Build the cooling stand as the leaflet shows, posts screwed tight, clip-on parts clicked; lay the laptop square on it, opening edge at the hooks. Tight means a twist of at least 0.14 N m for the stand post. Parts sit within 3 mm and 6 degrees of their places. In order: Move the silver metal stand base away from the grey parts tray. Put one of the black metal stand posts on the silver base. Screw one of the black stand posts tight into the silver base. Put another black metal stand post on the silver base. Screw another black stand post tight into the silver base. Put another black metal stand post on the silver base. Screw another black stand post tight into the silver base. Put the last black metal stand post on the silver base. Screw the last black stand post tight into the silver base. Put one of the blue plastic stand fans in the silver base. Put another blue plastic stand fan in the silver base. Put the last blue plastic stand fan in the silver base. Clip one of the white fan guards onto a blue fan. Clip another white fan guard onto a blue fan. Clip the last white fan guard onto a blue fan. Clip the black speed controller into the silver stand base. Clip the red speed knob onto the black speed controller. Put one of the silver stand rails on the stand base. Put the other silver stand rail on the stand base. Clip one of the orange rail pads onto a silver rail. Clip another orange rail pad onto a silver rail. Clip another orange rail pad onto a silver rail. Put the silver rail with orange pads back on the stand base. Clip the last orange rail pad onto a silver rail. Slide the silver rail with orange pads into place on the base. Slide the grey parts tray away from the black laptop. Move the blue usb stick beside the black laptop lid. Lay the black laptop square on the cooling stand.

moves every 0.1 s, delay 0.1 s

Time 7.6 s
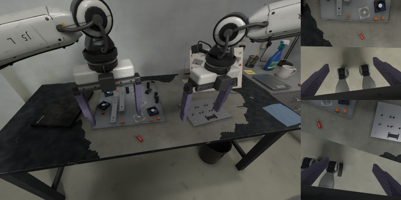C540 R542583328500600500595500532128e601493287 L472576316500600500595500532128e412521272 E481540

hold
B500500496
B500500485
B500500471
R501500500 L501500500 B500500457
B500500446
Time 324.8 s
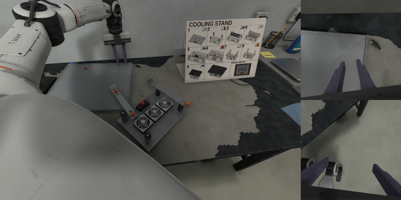C549 R606580247500600500578500438128e604490175 L454602408499600502596500527032e425530337 E539549

L449500509506494502500
L449500509507493503500
L449500508507493503500
L448499509507493503500
L448499509507493503500
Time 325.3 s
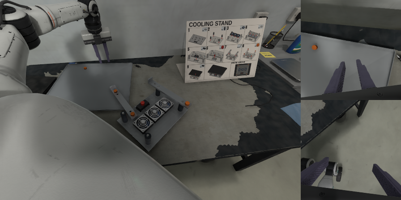C549 R606580247500600500578500438128e604490175 L426602413494599514592500539032e410531330 E539549

L448500509506493503500
L449500508506494503500
L453501507505495503500
L466506505503496502500
L482511503502498501500
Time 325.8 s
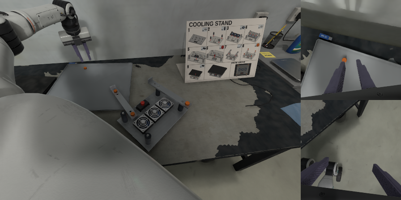C549 R606580247500600500578500438128e604490175 L398603417487597523587500549032e404533327 E539549

L492508502
hold
L501500500
hold
L500502500
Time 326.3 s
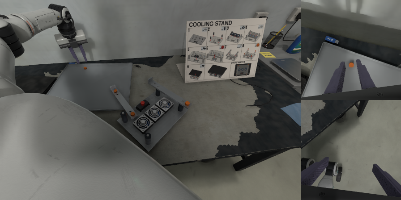C549 R606580247500600500578500438128e604490175 L395605417487596524587500550032e404534326 E539549

L500513499
L501523499500499501500
L500526499
L501522499
L500512500
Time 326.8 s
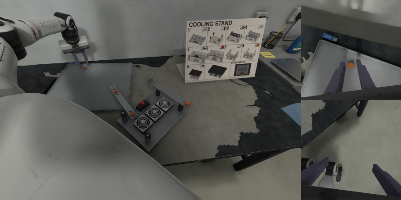C549 R606580247500600500578500438128e604490175 L395615417485596524586501551032e405537327 E539549

hold
hold
L500500500500500500468
hold
hold
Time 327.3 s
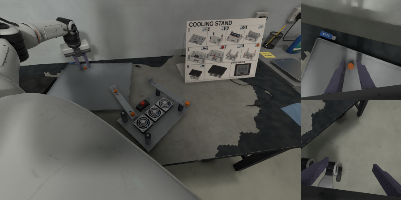C549 R606580247500600500578500438128e604490175 L395617417485596524586500551018e405537327 E539549

hold
L501498500
L501487499500501500500
L503473498500502500500
L508461495500504500500
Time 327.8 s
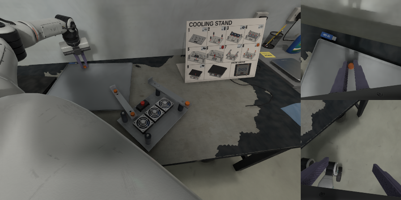C549 R606580247500600500578500438128e604490175 L396611417486596524587500549016e403536326 E539549

L515456491500505500500
L524461485500505500500
L533469479499506500500
L539481475499507500500
L543490473499508500500
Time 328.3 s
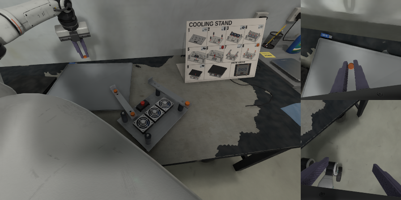C549 R606580247500600500578500438128e604490175 L411592407488596526592500539016e395534319 E539549

L545497472499508499500
L546500471499508499500
L546501471499509500500
L546502471498509500500
L546502471498509499500
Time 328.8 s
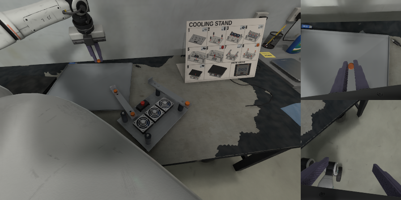C549 R606580247500600500578500438128e604490175 L436590392492596528597501524016e392535317 E539549

L546501471499509499500
Re500500499 L546501471499509499500e507493507
L545501471499509500500
L545500472500509500500
L545502471499509500500
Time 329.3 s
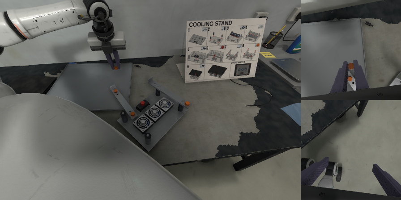C549 R606580247500600500578500438128e604490175 L461591376497596529600501507016e397532321 E539549

L545500471499508499500
L545500471499508499500
L545500472500508499500e525487515
L544500472500507500500e530485516
L543500472499506500500e534487516
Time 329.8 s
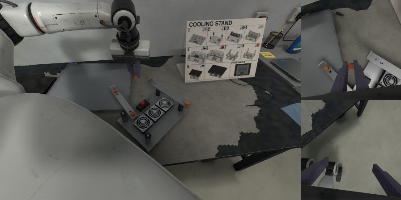C549 R606580247500600500578500438128e604490175 L487590360501596529600501492016e411525330 E539549

L541500474499505499500e535490514
L533500480500503499500e528491510
L522501486500502499500
L512506494
L504510499
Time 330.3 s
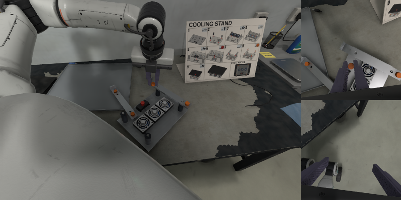C549 R606580247500600500578500438128e604490175 L502592351503596528599500486016e425522335 E539549

L501507501
hold
hold
B500500501
B500500510
B500500526
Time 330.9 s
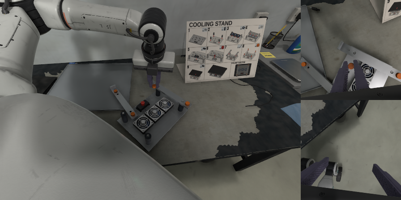C549 R606580247500600500578500438128e604490175 L502594351504596528599500486016e425522336 E539549

R499500501 L499501501 B500500543
L498501501 B500500555
R500500501 B500500560
B500500559
R500500500 B500500551
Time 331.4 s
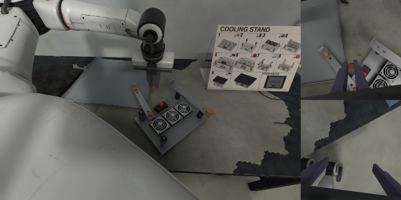C549 R606580247500600500578500438128e604490175 L502594351504596528599500486016e424522335 E539549

B500500538
B500500520
R500500499 L501500499500500501500
R501500499
R501500499 L501500500
